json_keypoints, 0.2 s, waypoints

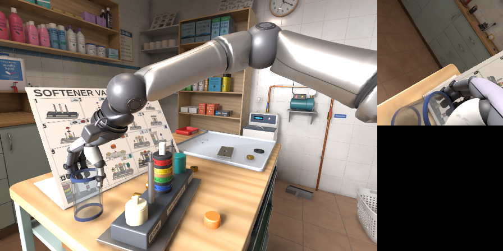R 579 -1 84, 0 0 -100, 98 22 0, 48, tips 13 10 104, 18 71 105, 3 70 105, -11 65 102. Base. Camera 229 191 271, 50 -84 -19, -86 -52 3
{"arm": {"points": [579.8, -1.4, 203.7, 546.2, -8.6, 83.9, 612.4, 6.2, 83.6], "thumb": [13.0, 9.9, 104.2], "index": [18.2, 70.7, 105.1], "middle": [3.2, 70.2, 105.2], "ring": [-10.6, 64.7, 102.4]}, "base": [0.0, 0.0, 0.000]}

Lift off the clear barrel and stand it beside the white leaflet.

{"arm": {"points": [579.1, -1.6, 194.6, 552.4, -7.2, 74.7, 605.2, 4.6, 74.5], "thumb": [13.0, 11.4, 104.2], "index": [18.2, 70.3, 105.1], "ring": [-10.6, 64.5, 102.3]}, "base": [-0.1, -0.1, 0.000]}
